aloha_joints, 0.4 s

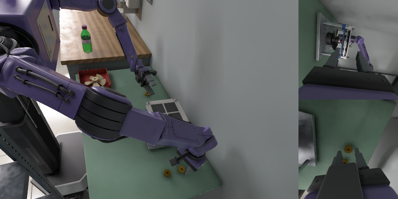R joints 96 45 41 59 -41 -65 -5, 576 -453 47, 0 0 -100, 42 -91 0, 40. L joints 89 8 31 74 -115 70 -93, 539 -75 133, 20 -98 0, 0 0 100, 52. Torso joints 816. Base. Camera 288 -655 696, 27 64 -71, 96 -27 13
[1.560, 0.144, 0.544, 1.292, -2.013, 1.218, -1.622, 0.55, 1.672, 0.783, 0.717, 1.022, -0.720, -1.143, -0.079, 0.43, 0.816, 0.000, 0.000, 0.000]

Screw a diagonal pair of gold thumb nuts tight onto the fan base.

[1.606, 0.107, 0.564, 1.302, -1.884, 0.982, -1.443, 0.55, 1.675, 0.785, 0.716, 1.024, -0.720, -1.145, -0.077, 0.43, 0.815, 0.000, 0.000, 0.000]
